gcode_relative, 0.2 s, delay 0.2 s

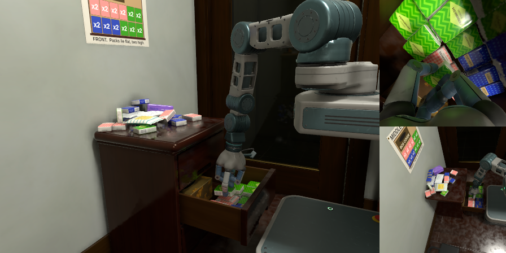R 419 0 329, 13 6 -99, -19 98 3, 37, tips 0 -27 158, -23 0 97, 0 28 158, 15 0 129. Base. Camera 45 853 793, 52 -83 -23, -85 -52 -4

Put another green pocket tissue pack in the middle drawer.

G91 G1 X-2.8 Y-0.5 Z-5.6 A0.0 B0.0 C0.0 S33.1
